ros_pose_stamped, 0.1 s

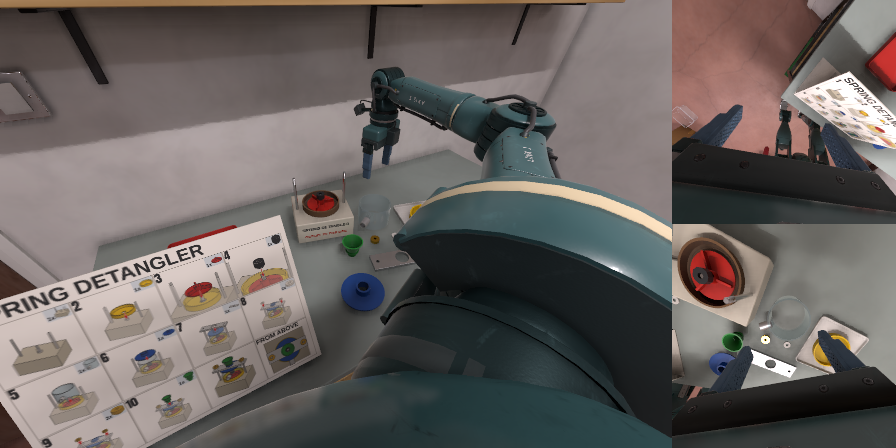R 394 -634 200, 1 1 -100, 2 -100 -1, 91. L 463 230 390, 0 0 -100, 0 -100 0, 110. Base. Head -51 41. Camera 81 -65 550, 47 -58 -66, -78 -63 0
right_pose: {position: {x: 0.3940, y: -0.6343, z: 0.1997}, orientation: {x: -1.000, y: -0.009, z: -0.005, w: 0.006}}
right_gripper: {position: 0.0912}
left_pose: {position: {x: 0.4631, y: 0.2299, z: 0.3900}, orientation: {x: 1.000, y: 0.000, z: 0.000, w: 0.000}}
left_gripper: {position: 0.1100}
base: {forward: 0.0000, left: 0.0000, turn_left: 0.000}
head: {pan: -0.893, tilt: 0.723}

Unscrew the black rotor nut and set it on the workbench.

right_pose: {position: {x: 0.4140, y: -0.6152, z: 0.2122}, orientation: {x: -0.988, y: 0.152, z: -0.002, w: 0.005}}
right_gripper: {position: 0.0557}
left_pose: {position: {x: 0.4636, y: 0.2299, z: 0.3898}, orientation: {x: 1.000, y: 0.000, z: 0.000, w: 0.000}}
base: {forward: -0.0002, left: -0.0001, turn_left: 0.000}
head: {pan: -0.890, tilt: 0.722}
